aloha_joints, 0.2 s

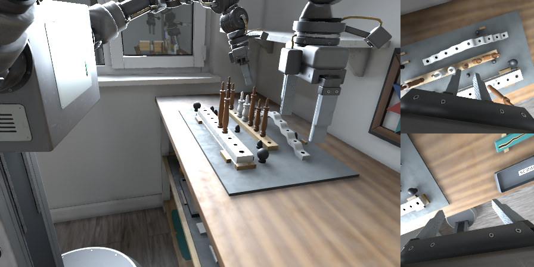R joints 130 21 -129 85 -71 39 148, 577 -248 1035, 0 0 -100, 0 -100 0, 110. L joints 121 36 -120 94 -61 13 128, 631 279 984, 32 -13 -94, -36 -93 0, 30. Torso joints 638. Base. Camera 372 -642 1187, 9 91 -41, 100 -8 3
[2.115, 0.630, -2.086, 1.634, -1.066, 0.220, 2.234, 0.27, 2.271, 0.362, -2.244, 1.488, -1.247, 0.675, 2.585, 1.00, 0.638, 0.000, 0.000, 0.000]

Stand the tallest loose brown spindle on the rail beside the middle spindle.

[2.057, 0.600, -2.090, 1.571, -1.042, 0.194, 2.235, 0.27, 2.272, 0.363, -2.244, 1.491, -1.247, 0.674, 2.586, 1.00, 0.638, 0.000, 0.000, 0.000]
